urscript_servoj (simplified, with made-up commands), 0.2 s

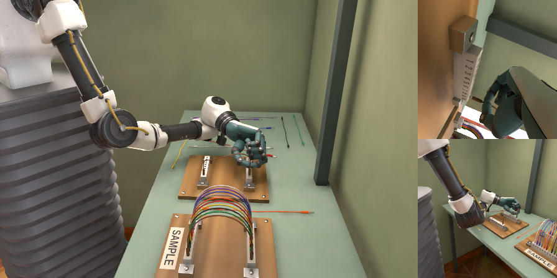R joints 3 23 78 -49 -93 24, 290 -565 59, -71 -60 -36, 65 -76 0, 0, tips 18 40 108, 19 52 109, 7 44 74, -10 40 66, -22 39 59. Torso joints 366. Base. Camera -320 -1043 513, 63 65 -44, 72 -70 -1
servoj([0.0559, 0.4077, 1.3625, -0.8578, -1.6239, 0.4110])
rq_move(255)
set_thumb([0.018, 0.040, 0.108])
set_index([0.019, 0.052, 0.109])
set_middle([0.007, 0.044, 0.074])
set_ring([-0.010, 0.040, 0.066])
set_little([-0.022, 0.039, 0.059])
set_torso([0.366])
set_base([0.000, 0.000, 0.0000])

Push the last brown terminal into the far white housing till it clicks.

servoj([0.0547, 0.4056, 1.3543, -0.8613, -1.6178, 0.4211])
set_thumb([0.022, 0.062, 0.091])
set_index([0.024, 0.031, 0.091])
set_middle([0.007, 0.044, 0.071])
set_ring([-0.010, 0.040, 0.063])
set_little([-0.021, 0.039, 0.057])
set_base([0.000, 0.000, 0.0001])
